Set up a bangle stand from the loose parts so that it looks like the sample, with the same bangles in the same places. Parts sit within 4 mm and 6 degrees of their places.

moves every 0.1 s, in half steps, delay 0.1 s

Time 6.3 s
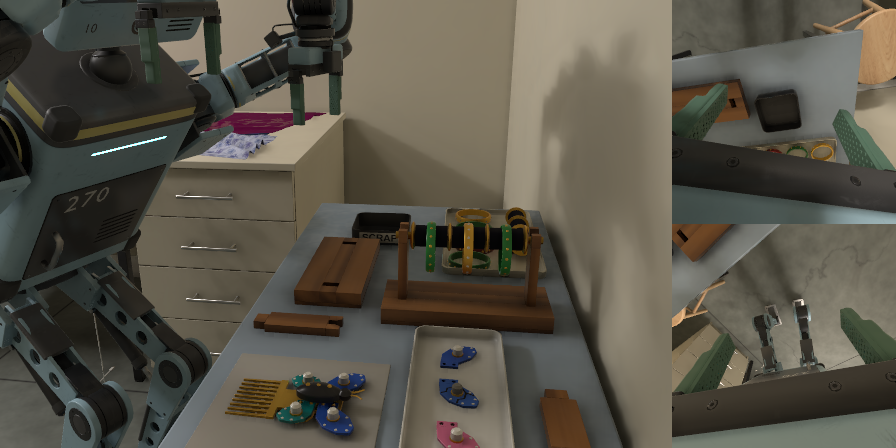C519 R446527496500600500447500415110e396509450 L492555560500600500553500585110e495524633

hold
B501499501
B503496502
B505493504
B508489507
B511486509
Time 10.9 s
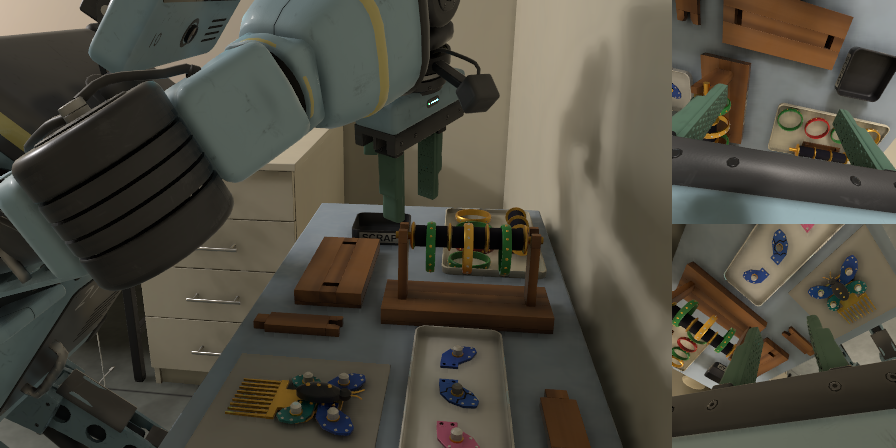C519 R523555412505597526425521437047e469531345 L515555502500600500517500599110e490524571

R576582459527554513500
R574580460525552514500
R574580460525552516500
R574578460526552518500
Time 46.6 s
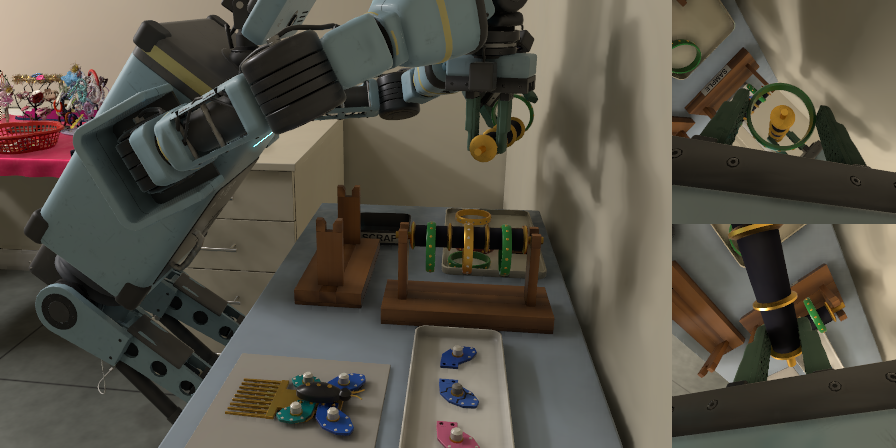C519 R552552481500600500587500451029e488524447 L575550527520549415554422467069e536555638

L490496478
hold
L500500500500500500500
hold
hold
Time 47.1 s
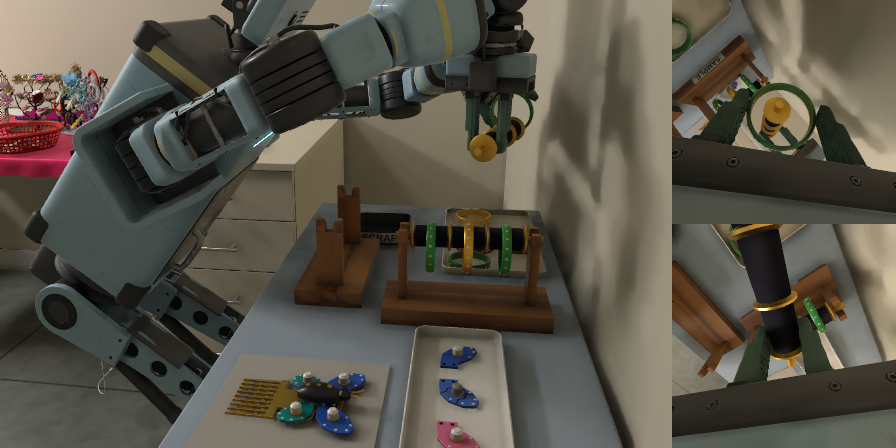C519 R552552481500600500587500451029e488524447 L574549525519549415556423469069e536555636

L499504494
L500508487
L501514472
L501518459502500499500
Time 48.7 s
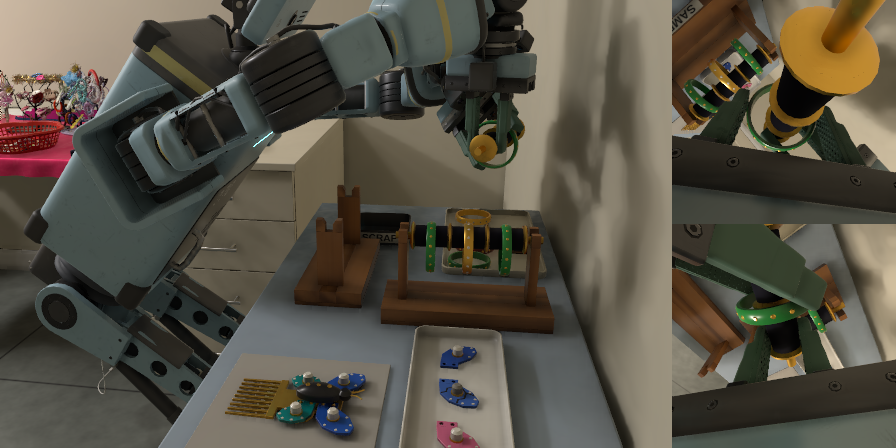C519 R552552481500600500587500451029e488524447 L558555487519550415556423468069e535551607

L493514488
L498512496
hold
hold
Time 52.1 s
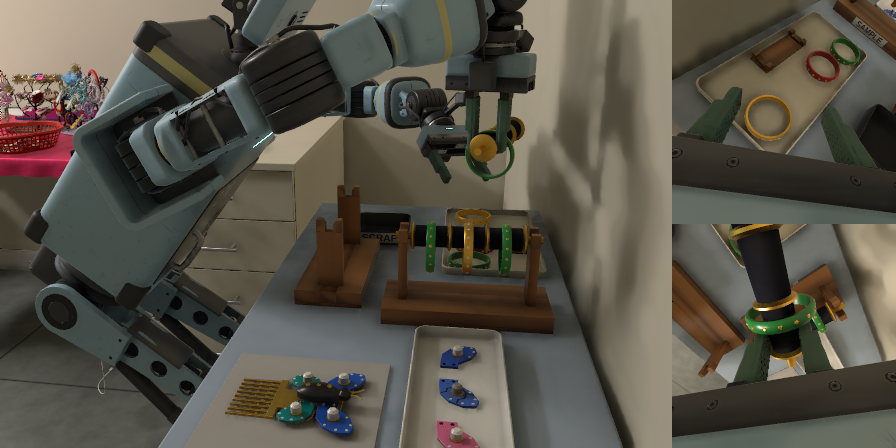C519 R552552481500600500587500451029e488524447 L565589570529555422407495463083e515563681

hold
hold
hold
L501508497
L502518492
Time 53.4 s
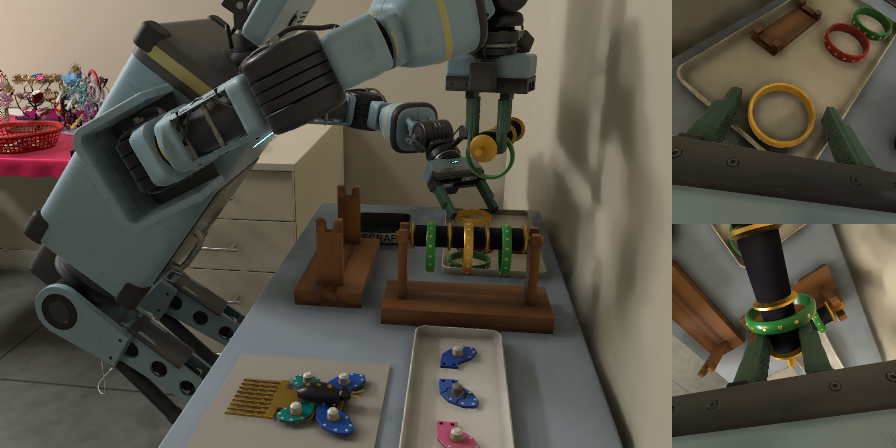C519 R552552481500600500587500451029e488524447 L568605564528556422406500466083e518570676

L500500500
L500498500500500500480
hold
hold
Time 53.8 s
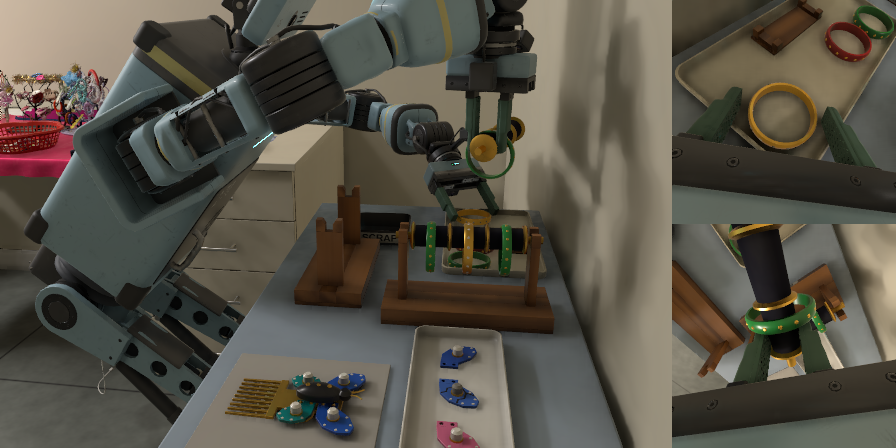C519 R552552481500600500587500451029e488524447 L568605564528556422406500466075e518570676

hold
hold
hold
L500486500500500500490
L500472500
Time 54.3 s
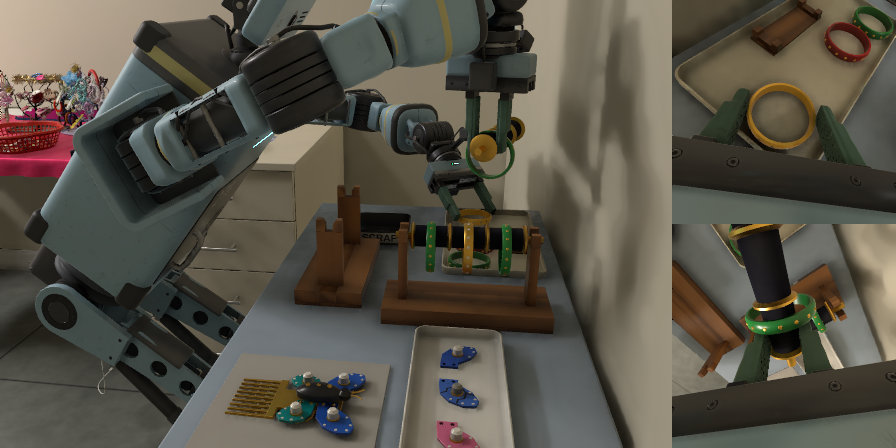C519 R552552481500600500587500451029e488524447 L568604564528555422406500466070e518570676

L501452497498496505500
L503438489493490513500
L505434475485478526500
L507440462477470537500
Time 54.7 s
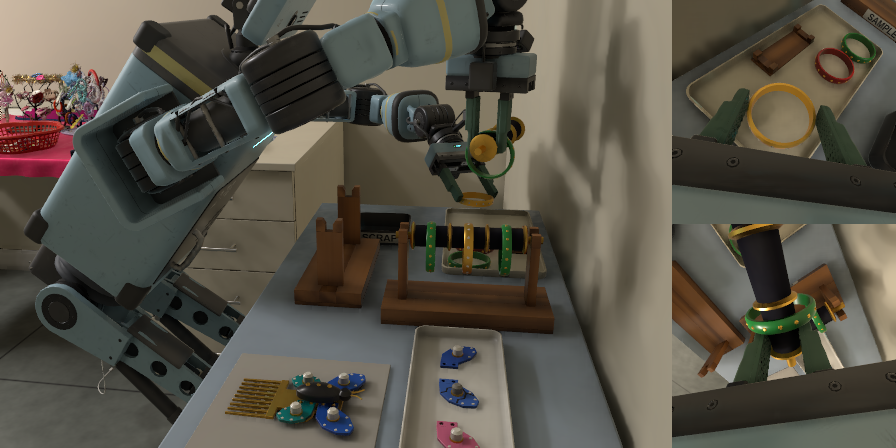C519 R552552481500600500587500451029e488524447 L568592561529554421410488458070e520566675

L509442459472466545500e522488472
L511442458468464547500
L510442456469466548500
L509442454468466549500
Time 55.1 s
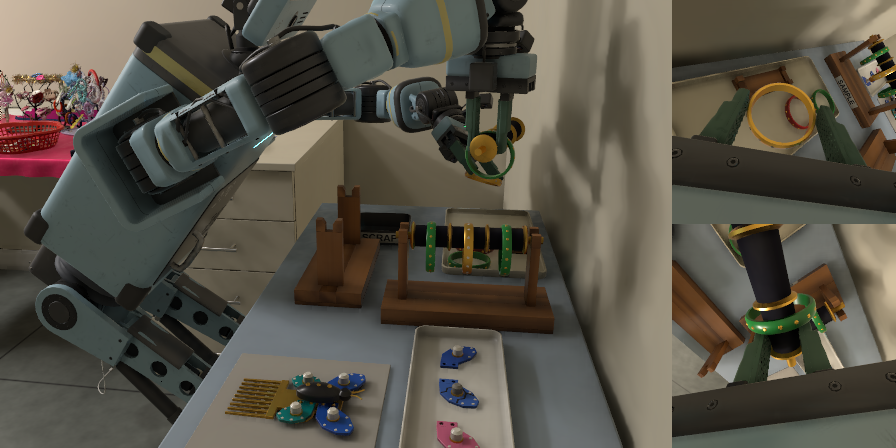C519 R552552481500600500587500451029e488524447 L570581553532548418430454445070e523565670

L511442453466468550500
L510444456467468552500
L509444457467470552500
L510442456465472553500e518498458
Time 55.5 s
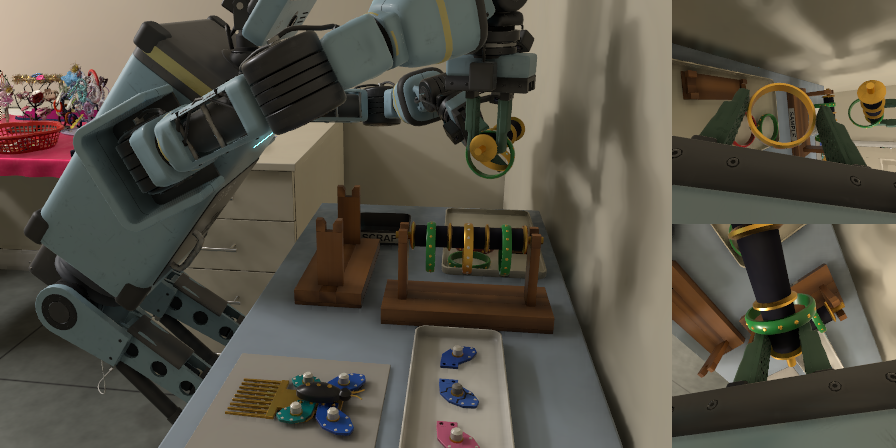C519 R552552481500600500587500451029e488524447 L573567542536539415473418450070e529565659

L510444456465474553500e517496457
L509442454464474551500
L508444455466476550500
L506452456470480546500
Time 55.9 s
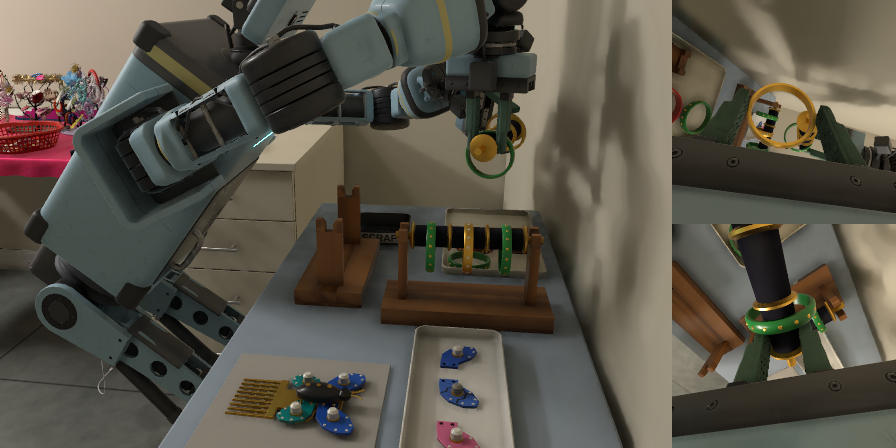C519 R552552481500600500587500451029e488524447 L575555532539531413515405473070e533566649

L496468459479486529500
L487488464491494512500
L489496479
hold
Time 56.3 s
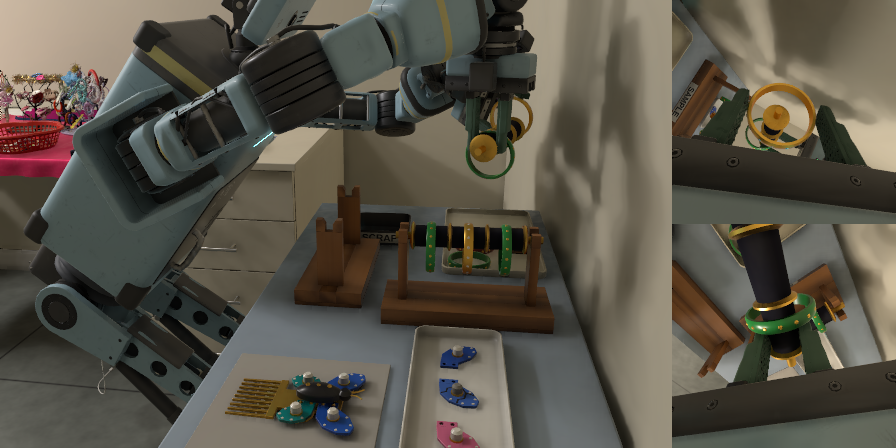C519 R552552481500600500587500451029e488524447 L574551525540528413529406483070e535567641

L498500501500500500500
hold
hold
L501502493
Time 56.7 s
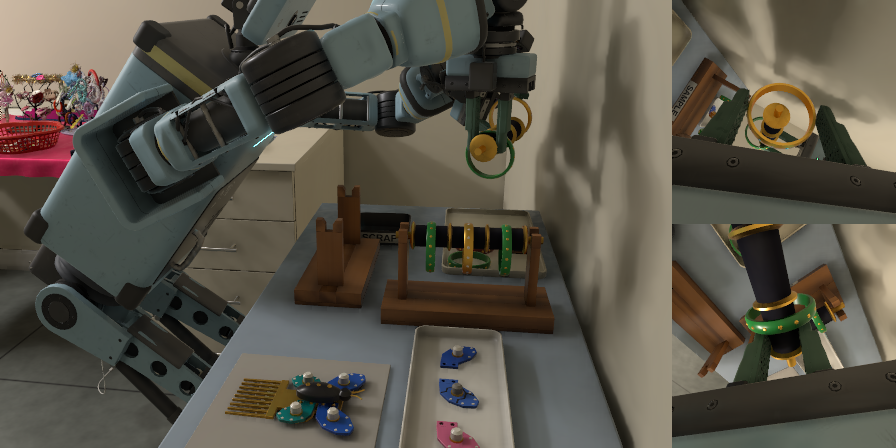C519 R552552481500600500587500451029e488524447 L574551525540528413529406483070e535567641

L503504485
L503506471e506494477
L500508462500498500500
L493506454
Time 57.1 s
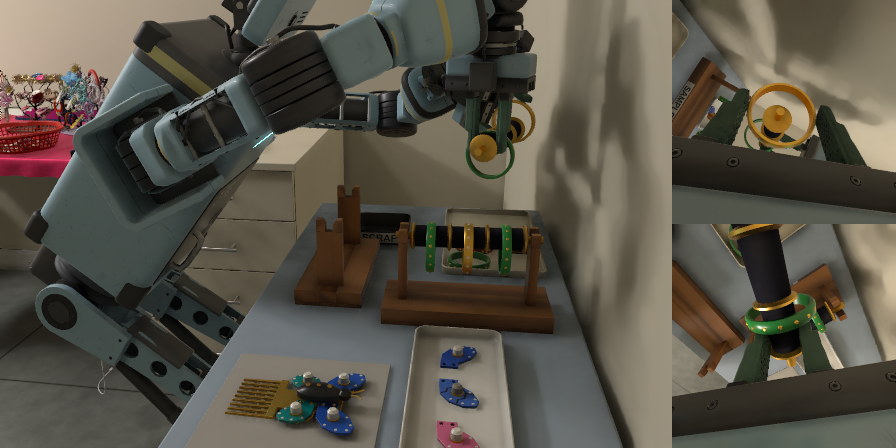C519 R552552481500600500587500451029e488524447 L574552519541528413530406483070e536566636

L483506448
L476504447
L472502447e502496453
L469500446
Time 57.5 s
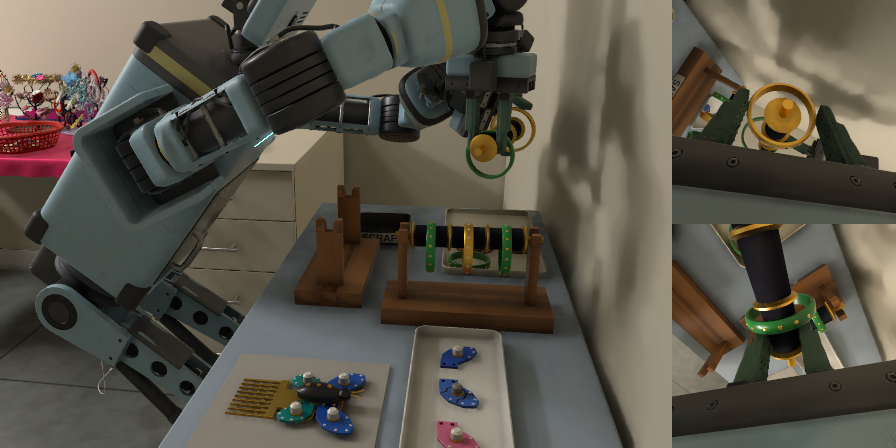C519 R552552481500600500587500451029e488524447 L570553508541528413530406483070e536567626

L469500446
L471504450
L474506455
L481510469
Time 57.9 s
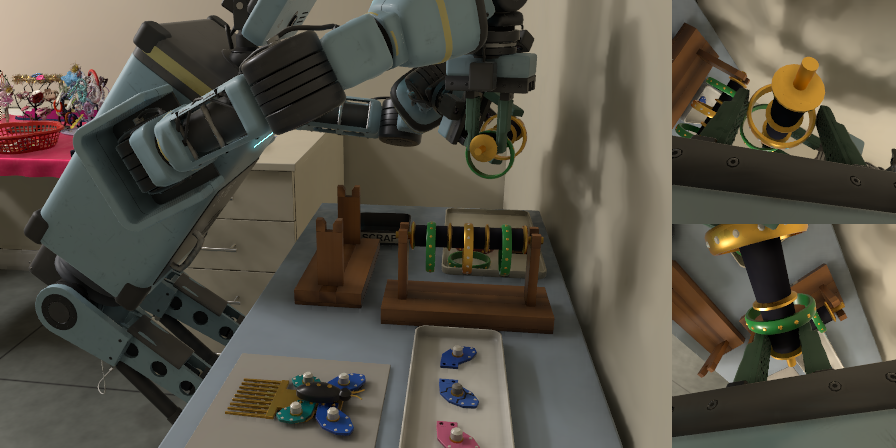C519 R552552481500600500587500451029e488524447 L563553497541528413530406484070e536568616

L488514482
L495514491e499500494
L498510496
hold
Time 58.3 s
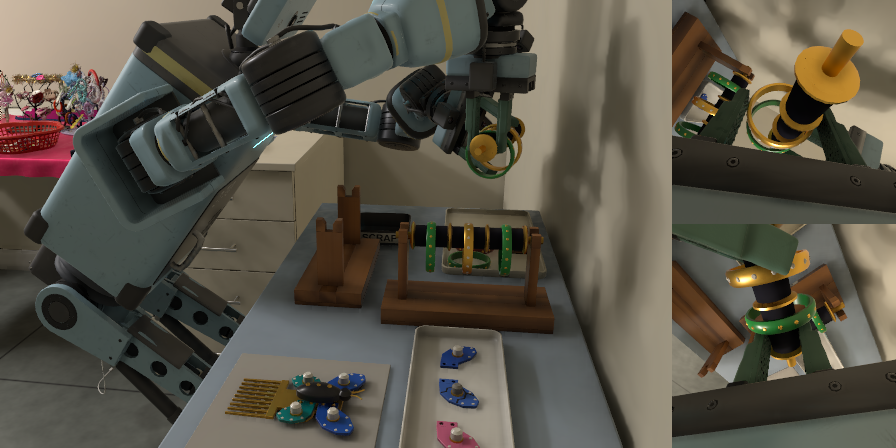C519 R552552481500600500587500451029e488524447 L562556494541528413530406484070e535568614

hold
hold
L500500500502500499517
hold
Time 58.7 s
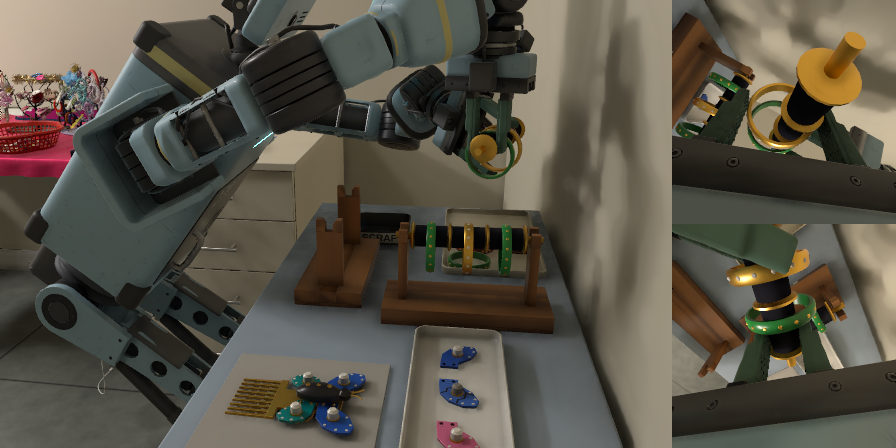C519 R552552481500600500587500451029e488524447 L562556494541528413529406483077e535568614

L500500500500500500500
hold
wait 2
L497498506
L492494515
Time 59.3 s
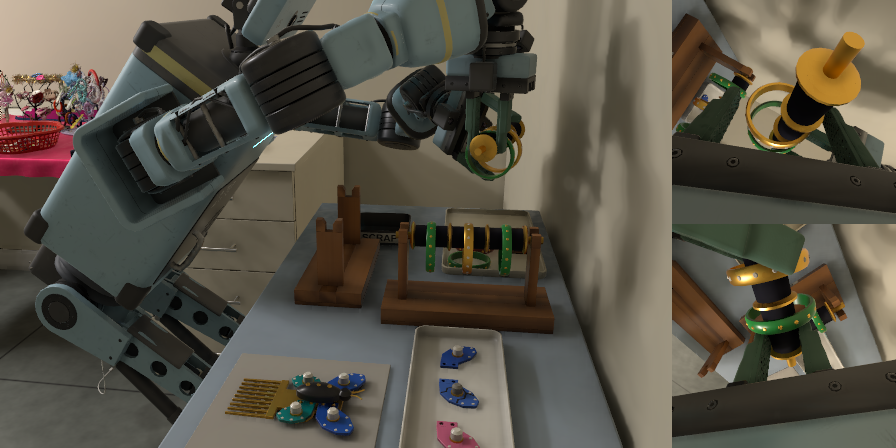C519 R552552481500600500587500451029e488524447 L562556494541528413529406483087e535568614

L487488530
L476482549
L474484557504502495490
L475494554513506486500e505476552
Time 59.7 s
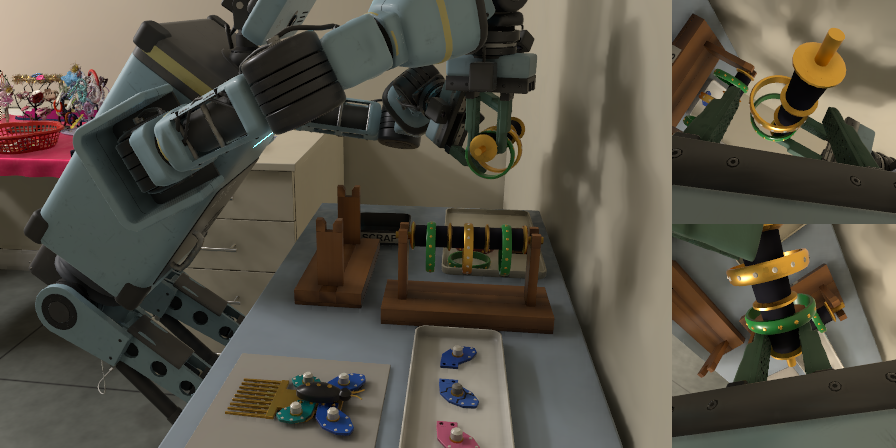C519 R552552481500600500587500451029e488524447 L559554501541528413529406483087e536569619

L481510540525510475500
L489532522537516464500
L493546508544520456500
L496552505547524452500e502452508
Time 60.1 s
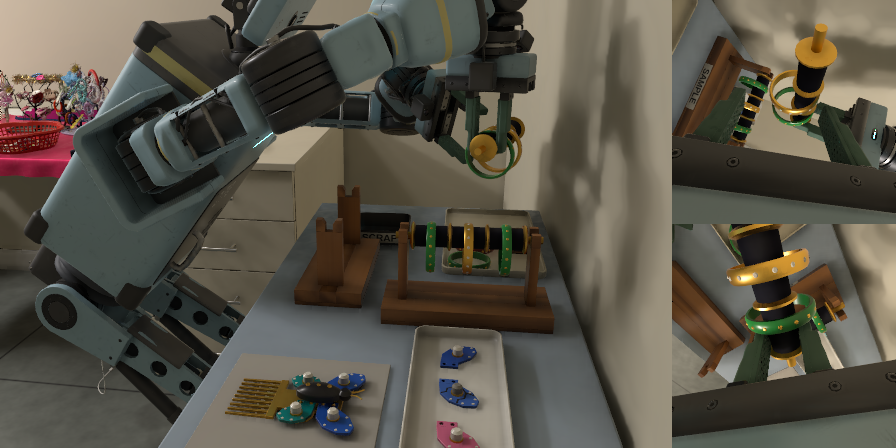C519 R552552481500600500587500451029e488524447 L554557510540538417506408461077e537560628

L497554504547530452500e500448500
L497552504548532454500
L495554503549534456500
L495554503548536458500
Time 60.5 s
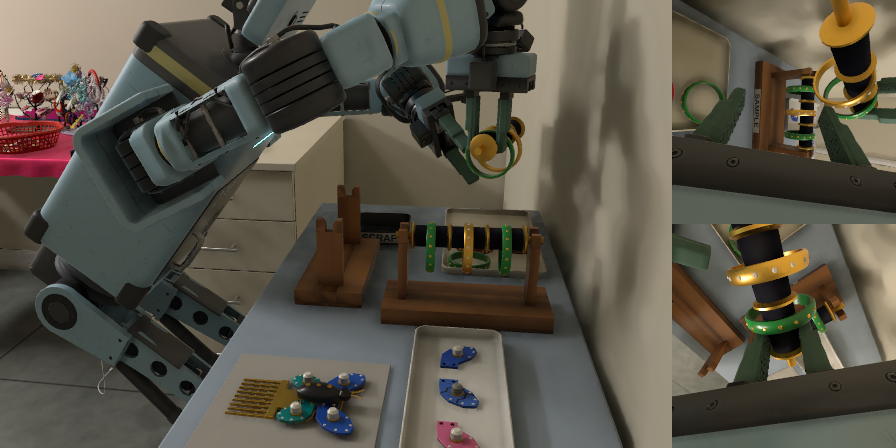C519 R552552481500600500587500451029e488524447 L553569510539553424465433435077e537551628

L497554504548538458500
L497554504546542459500e496462480
L495550503544542463500
L496546505539540467500
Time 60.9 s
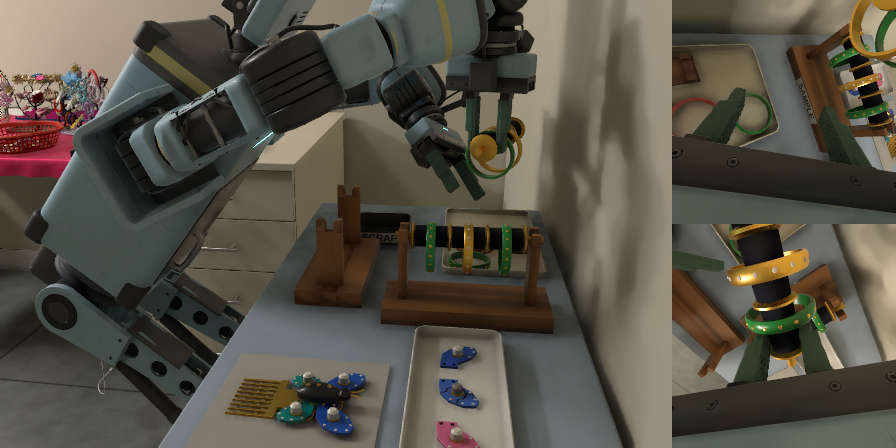C519 R552552481500600500587500451029e488524447 L553581511536566434429473434077e536543624

L495538503532534476500
L499526503523524483500
L498512501513514491500
L498504501
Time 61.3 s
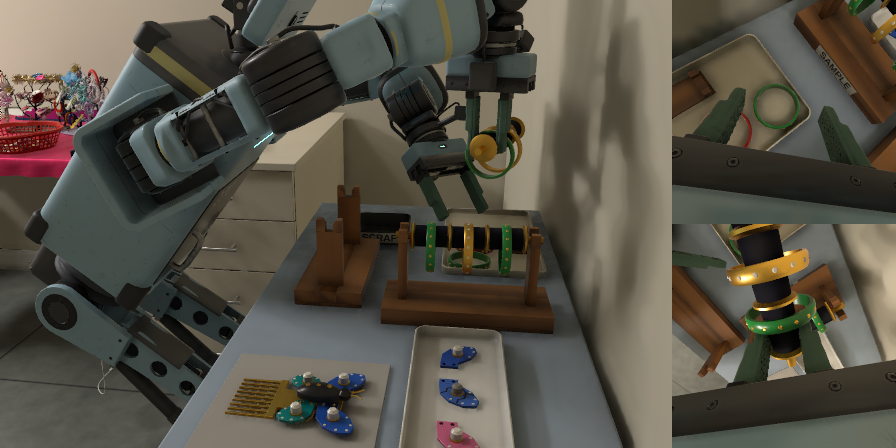C519 R552552481500600500587500451029e488524447 L552588512534574442414499449077e536541621

hold
hold
hold
L502504499
L503510496
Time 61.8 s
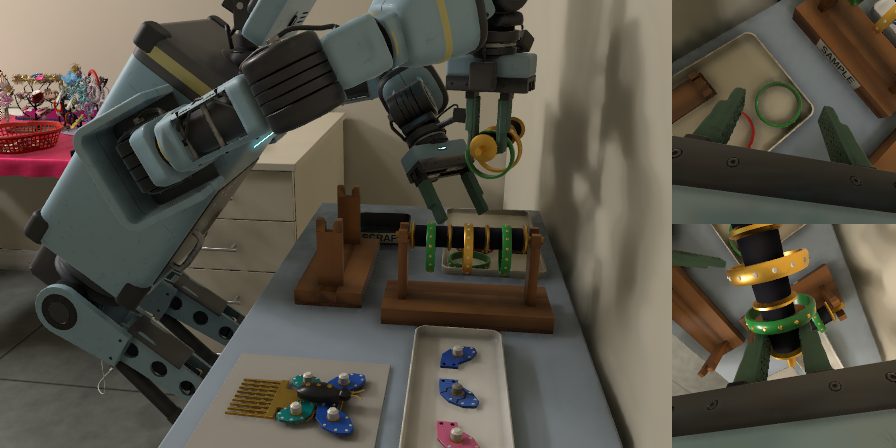C519 R552552481500600500587500451029e488524447 L552588512533574442413500450077e536541621

L503520494
L506528490
L508534489
L508536489
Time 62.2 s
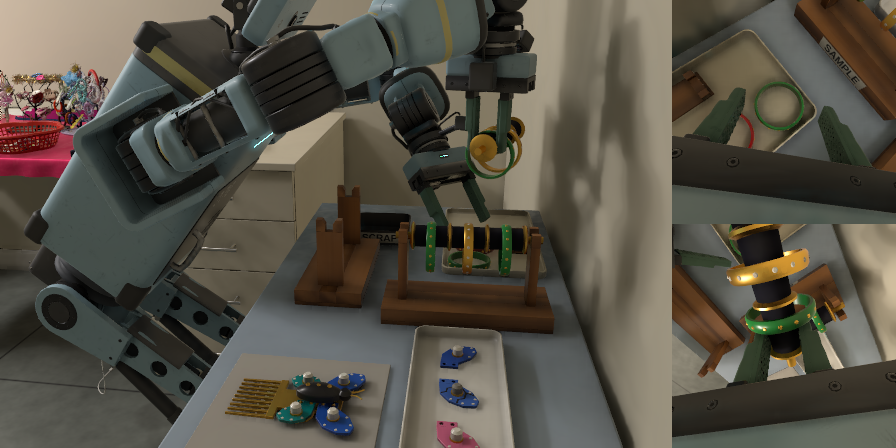C519 R552552481500600500587500451029e488524447 L553593510533574442414500450077e536545619

L508536489e500516484
L508538489
L506534490
L506532490
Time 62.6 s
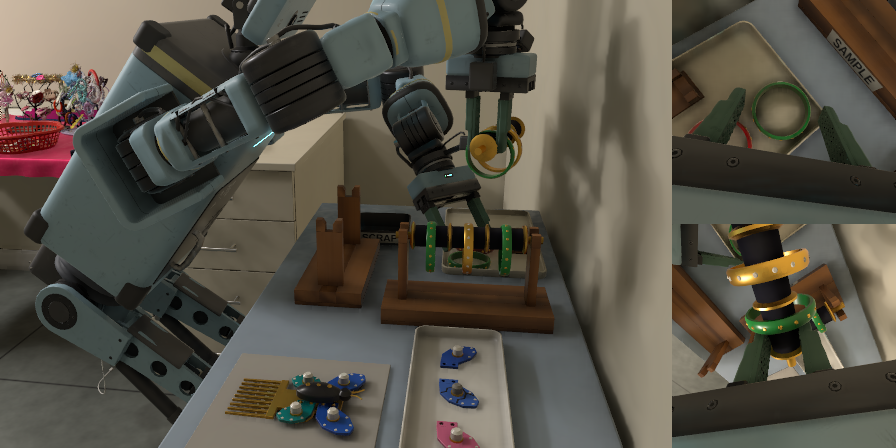C519 R552552481500600500587500451029e488524447 L554600508533574442414500450077e536548616

L504522491
L503512496
L500506500
L500502500
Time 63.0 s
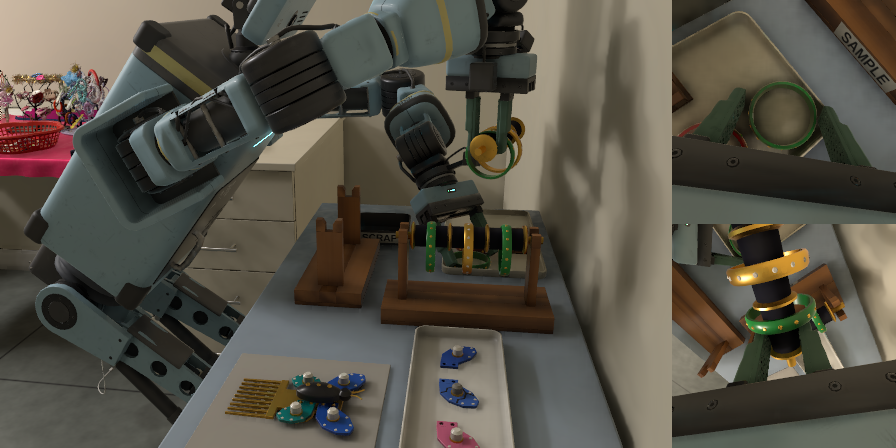C519 R552552481500600500587500451029e488524447 L555605506533574442413500450077e536552615

hold
L500498500500498500487
hold
hold
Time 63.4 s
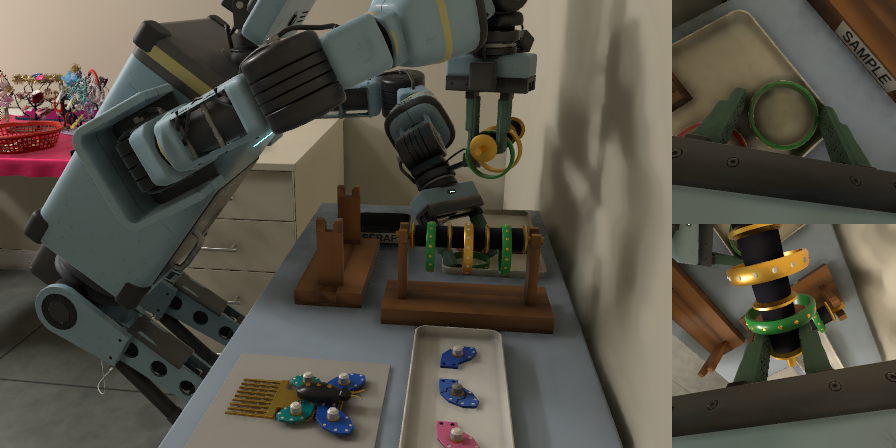C519 R552552481500600500587500451029e488524447 L555605506534574442414500449070e536552614

hold
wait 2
L500486500500500500490
L500470500498500501500
L504450503492498502500e501478518
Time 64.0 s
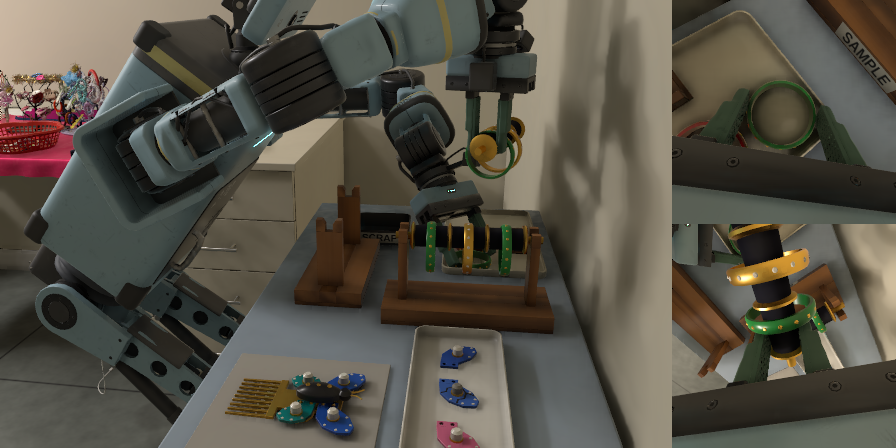C519 R552552481500600500587500451029e488524447 L555603506534574442414500449070e536550615

L509438509485494506500e501476527
L518432517466486514500
L527434524451480522500
L531440529442480527500
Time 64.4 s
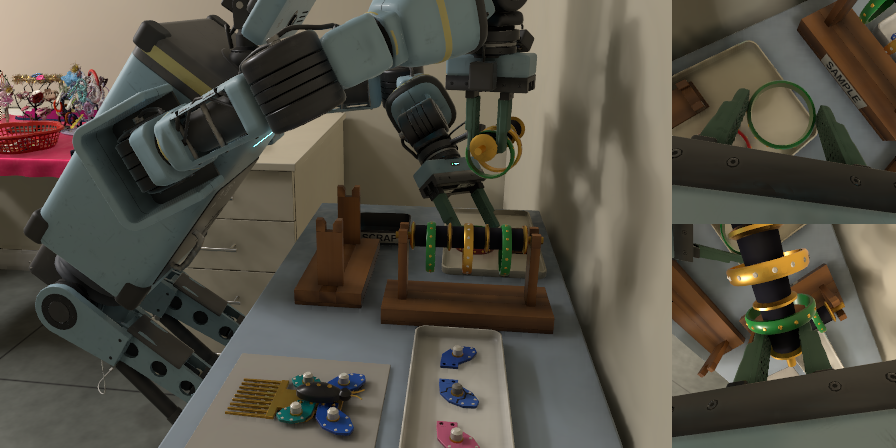C519 R552552481500600500587500451029e488524447 L558590509534565432419484444070e537551626

L532438530441484530500
L531438531441486534500e491558568
L531438531442490536500e488550561
L531438531442494536500e486546551
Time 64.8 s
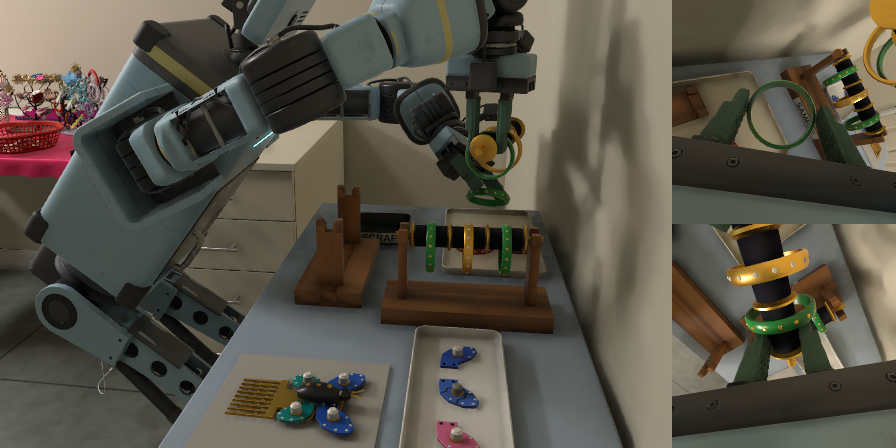C519 R552552481500600500587500451029e488524447 L565577516531538413435442451070e535563641

L529438532445498537500e486540542
L523452526455502531500e490516533
L517464518467504523500e495494521
L515468515472502520500e499460519
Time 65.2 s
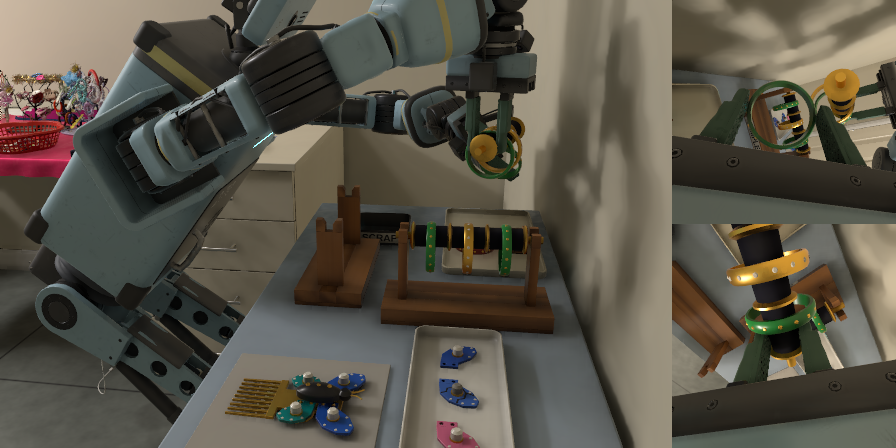C519 R552552481500600500587500451029e488524447 L570566521526513404451416475070e533567647

L516466517473502521500e501414515
L520458524467506527500e499398510
L521450527460512531500e496426502
L507462510469512523500
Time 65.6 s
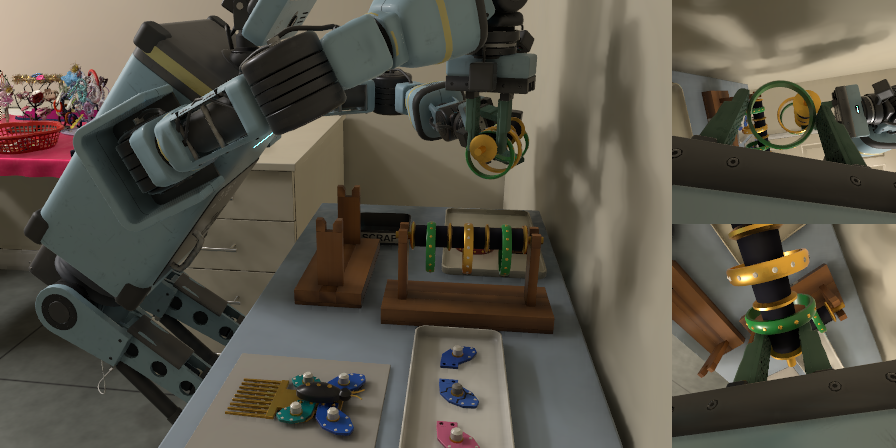C519 R552552481500600500587500451029e488524447 L575556526522492403469405501070e533549650

L491484484486506512500
L489494479
L494498489498500501500
hold
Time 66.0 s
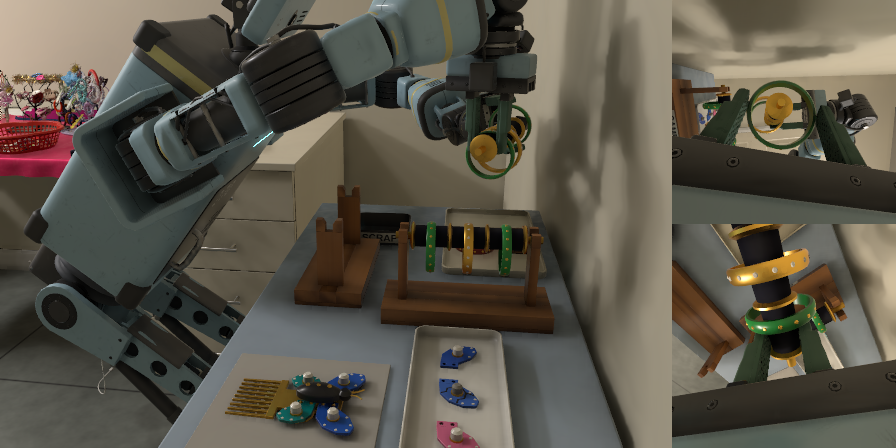C519 R552552481500600500587500451029e488524447 L574553524519483403477403512070e533551648

hold
hold
L501498493
L500496484
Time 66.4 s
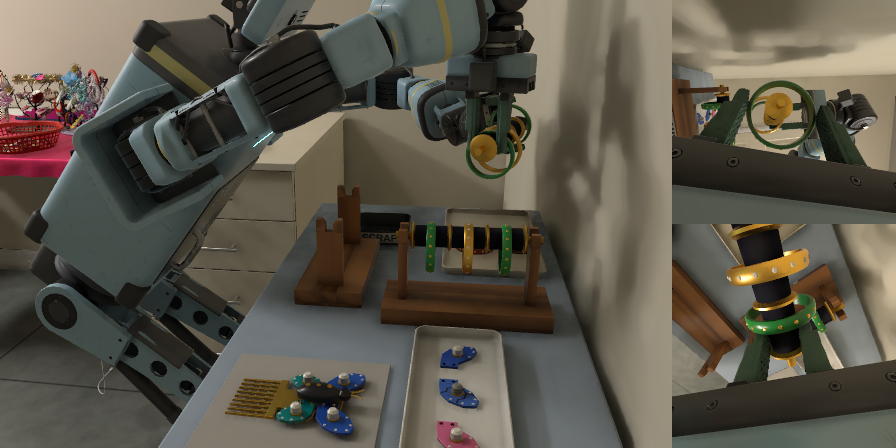C519 R552552481500600500587500451029e488524447 L574553524519483403477403513070e534551648

L502496470498498501500
L501496459
L492498452
L484498449
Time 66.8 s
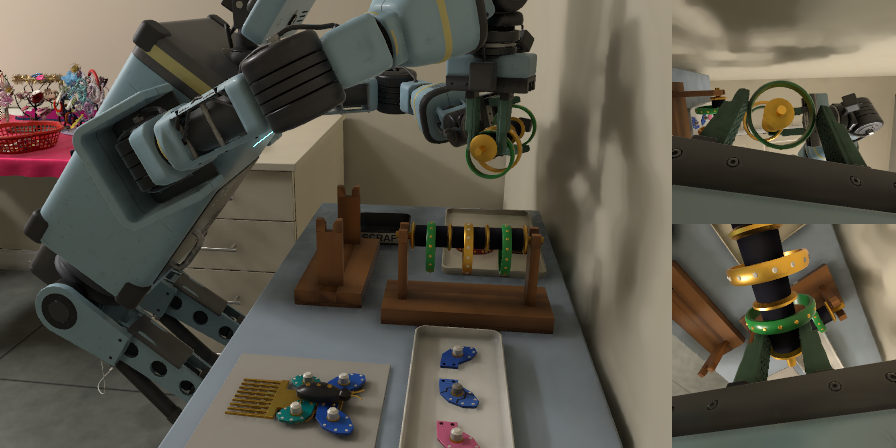C519 R552552481500600500587500451029e488524447 L574552517520482404478403513070e535553643

L477502449
L475504454e504538466
L480510468
L488514482
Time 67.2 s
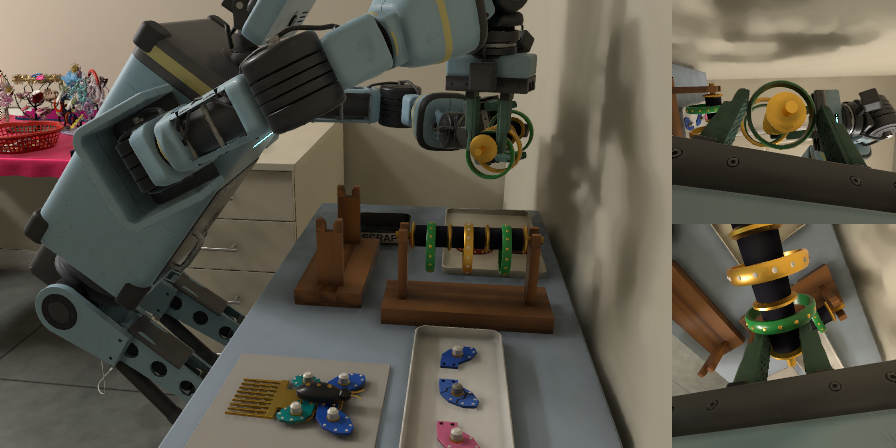C519 R552552481500600500587500451029e488524447 L569553506520482404478403513070e537562633

L495514491
L498512496
hold
hold
